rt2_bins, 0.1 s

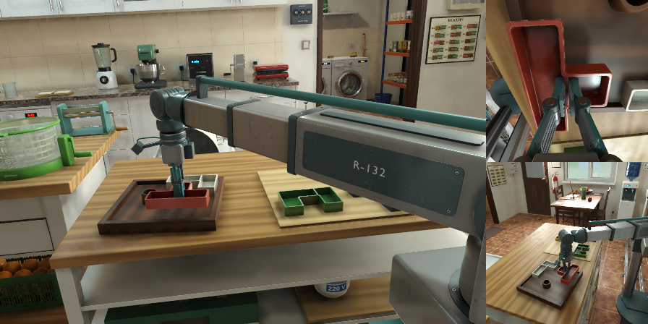R 484 -575 82, 0 0 -100, -14 -99 0, 3. Base. Camera 403 307 453, -9 -94 -33, -99 12 -5

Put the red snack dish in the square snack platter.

0 128 128 124 128 128 128 255 128 128 128
